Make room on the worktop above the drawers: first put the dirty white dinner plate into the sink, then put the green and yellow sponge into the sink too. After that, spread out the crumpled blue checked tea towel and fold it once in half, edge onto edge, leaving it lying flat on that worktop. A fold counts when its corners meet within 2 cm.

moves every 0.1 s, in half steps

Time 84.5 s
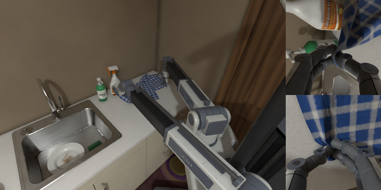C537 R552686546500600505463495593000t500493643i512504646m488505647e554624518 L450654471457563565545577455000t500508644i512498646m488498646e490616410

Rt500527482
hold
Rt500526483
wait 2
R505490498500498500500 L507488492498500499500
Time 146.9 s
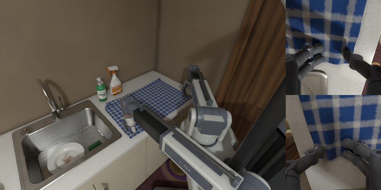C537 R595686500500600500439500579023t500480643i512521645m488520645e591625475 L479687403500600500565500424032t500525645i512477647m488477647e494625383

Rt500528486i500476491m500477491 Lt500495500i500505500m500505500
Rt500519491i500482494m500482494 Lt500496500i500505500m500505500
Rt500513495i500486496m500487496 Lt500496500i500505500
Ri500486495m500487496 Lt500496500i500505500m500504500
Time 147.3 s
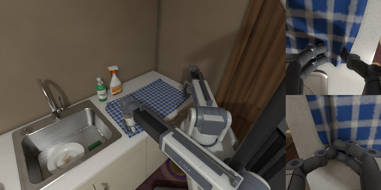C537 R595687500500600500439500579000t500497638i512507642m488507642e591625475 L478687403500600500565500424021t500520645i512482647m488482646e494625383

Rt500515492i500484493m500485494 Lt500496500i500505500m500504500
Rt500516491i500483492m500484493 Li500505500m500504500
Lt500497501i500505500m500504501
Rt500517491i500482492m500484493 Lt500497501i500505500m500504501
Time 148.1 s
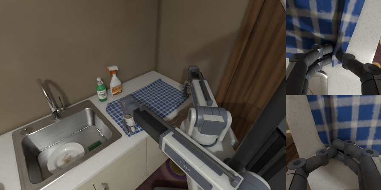C537 R595687500500600500439500579000t500497640i512507644m488506644e591625475 L478687403500600500565500424004t500512645i512492647m488491646e494625383

Lt500498500i500505500m500505500
Ri500480490m500481490 Lt500501500i500506500m500505500
Rt500519488 Li500504500m500506500
Lt500493497i500506497m500506497
Lt500479491i500515492m500514493
Lt500469482i500523486m500522487
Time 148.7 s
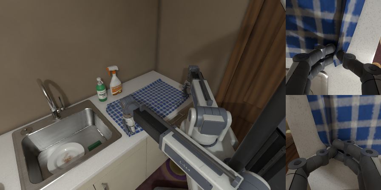C537 R595686500500600500439500579000t500497640i512507644m488506644e591625475 L478687403500600500565500424000t500512645i512497646m488496646e494625383

Lt500468480i500524485m500523486
hold
Lt500472482i500522486
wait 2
R499486497503500499500 L501488498502500501500
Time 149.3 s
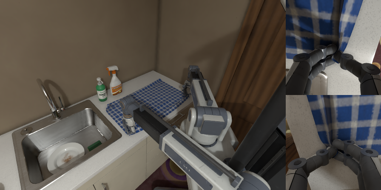C537 R595686500500600500439500579000t500497640i512507644m488506644e591625475 L478687403500600500565500424000t500509644i512498645m488497645e494625383

R501468498 L503470499
R503438499507498499500 L504440500504500505500
R504414500510498499500i500480489 L506416501508500507500i500522487
R503398499510496499500 L506396501510500508500
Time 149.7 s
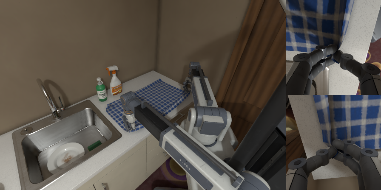C537 R596676500501600504438497578000t500497640i512507645m488506644e591616473 L479677403497600503565504424000t500509644i512498645m488497645e496616381

R504392500510496499500 L506390501509500505500
R503390502511496497500 L508388502508500507500
R504390500511498497500 L508390502510500508500
R506390497511498497500 L510390499510500506500
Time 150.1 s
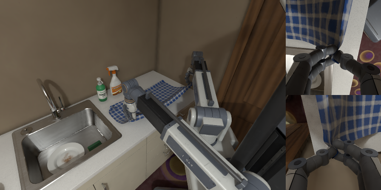C537 R596654501502599512436493576000t500497640i512507645m488506644e591599470 L480655404493599509565512425000t500509644i512498645m488497645e500598379

R510390494511498497500m500481490 L513390493511500504500
R516392488509500491500 L518390487513500501500
R520394481509504489500 L525392480517502498500
R525396475508506486500t500520487 L530396471519504495500
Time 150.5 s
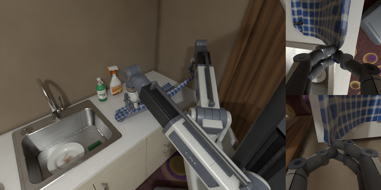C537 R599632499507598518436491576000t500497640i512507645m488505644e591582465 L484633403492598519564519426000t500509644i512498645m488497645e503581372

R528398470507506483500 L534400464522504494500
R532398467506508481500 L535402462522504494500
R530400466506508481500 L537402463522504494500
R532400467505508482500 L537400463523504492500
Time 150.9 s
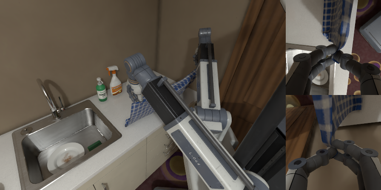C537 R605612493520595522439495579000t500497640i512507645m488505644e590567459 L491613396497594533563528428000t500509644i512498645m488497645e507567359

R532400467505508482500 L537400463521506491500
R532400467505508482500 L535400462521506491500
R529400468506508481500 L534402464523506492500
R528404470505508482500i500479489 L533406466522504494500
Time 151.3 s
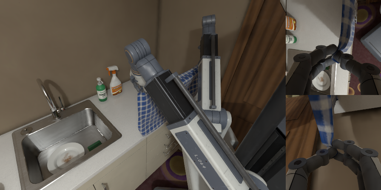C537 R612592487533591524443499582000t500498640i512507645m488505644e589552453 L498592389504588547562535430000t500509644i512498645m488497645e510554346

R527412472505508482500 L531414469519504495500
R522434478505506487500m500481490 L525436475515504494500
R512456486502504492500 L516458484509502496500
R506478494500502496500 L507478492
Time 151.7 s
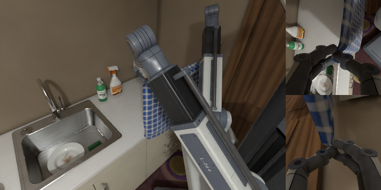C537 R616578482542587525446502584000t500497640i512506645m488505644e588542450 L503579385507582556562540433000t500509644i512499645m488497645e512545338

L502490497501500498500
hold
hold
L499500497
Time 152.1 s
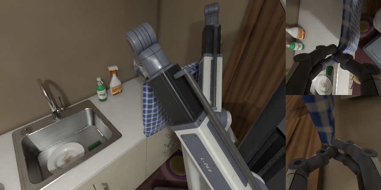C537 R616577482543587525446502584000t500497640i512506645m488505644e588542450 L503578385508582557563540433000t500509644i512499645m488497645e512545338

hold
R501500498
L501500498
hold
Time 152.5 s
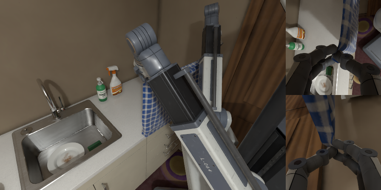C537 R617577483543587525446502584000t500497640i512506645m488505644e588542450 L503578385508582557563540433000t500509644i512499645m488497645e512545338

hold
hold
L499498497
hold
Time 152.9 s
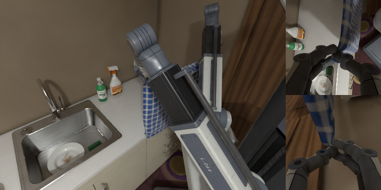C537 R617577483543587525446502584000t500497640i512506645m488505644e588542450 L503578385508582557562540433000t500509644i512499645m488497645e512545338

hold
R500512496503498504500 L499512497499498502500
R498532495504494509500 L497532496497496505500
R498562492507490516500 L497562494492494510500
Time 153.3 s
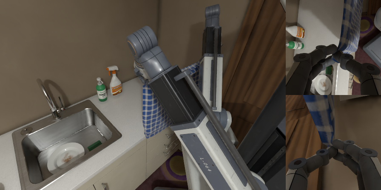C537 R616581482540588527445500583000t500497640i512506645m488505644e589545449 L503581384506583556563540433000t500509644i512499645m488497645e513547338

R496586491511488522500 L495586493488490514500
R496604491512484527500 L496604495486488517500
R497606501511484529500 L494606506483488518500
R498590533505484524500 L497590537480490519500
